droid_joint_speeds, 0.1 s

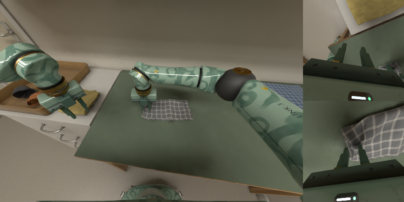R joints 96 4 -94 80 -129 105 44, 507 29 822, -1 -4 -100, -2 -100 4, 27. L joints 128 66 -115 125 -113 99 -108, 423 293 910, -1 -1 -100, 72 -69 0, 40. Torso joints 225. Base. Head 0 50. Camera 194 1 1253, 64 0 -77, 0 -100 0

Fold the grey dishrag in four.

[0.01, -0.03, -0.02, -0.03, 0.00, 0.02, -0.01, 0.75, 0.00, 0.00, 0.00, 0.00, 0.00, 0.00, 0.00, 0.63, 0.000, 0.000, 0.000, 0.00, 0.00, 0.00]
